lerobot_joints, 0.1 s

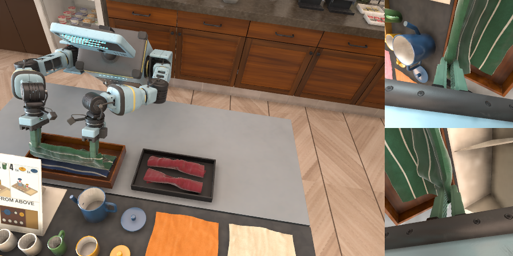R joints 148 13 -83 56 -101 87 -48, 755 -115 149, 47 1 -88, 88 0 47, 9. L joints 149 13 -85 54 80 -87 -49, 758 120 144, 46 0 -89, -89 0 -46, 8. Torso joints 162. Base. Camera 1353 513 1010, -69 -2 -73, -13 99 9
{"right_j1.pos": 148.4, "right_j2.pos": 13.2, "right_j3.pos": -82.9, "right_j4.pos": 55.7, "right_j5.pos": -101.3, "right_j6.pos": 87.4, "right_j7.pos": -48.0, "right_grip.pos": 8, "left_j1.pos": 148.9, "left_j2.pos": 13.1, "left_j3.pos": -85.1, "left_j4.pos": 54.4, "left_j5.pos": 80.4, "left_j6.pos": -86.6, "left_j7.pos": -48.8, "left_grip.pos": 8, "t1.pos": 161.8, "forward.pos": 0.0, "left.pos": 0.0, "turn_left.pos": 0.0}

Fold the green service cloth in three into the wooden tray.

{"right_j1.pos": 147.6, "right_j2.pos": 12.3, "right_j3.pos": -83.2, "right_j4.pos": 53.5, "right_j5.pos": -101.7, "right_j6.pos": 86.2, "right_j7.pos": -49.2, "right_grip.pos": 4, "left_j1.pos": 148.1, "left_j2.pos": 11.6, "left_j3.pos": -85.2, "left_j4.pos": 51.0, "left_j5.pos": 80.1, "left_j6.pos": -85.9, "left_j7.pos": -50.7, "left_grip.pos": 6, "t1.pos": 161.8, "forward.pos": -0.1, "left.pos": -0.1, "turn_left.pos": 0.0}
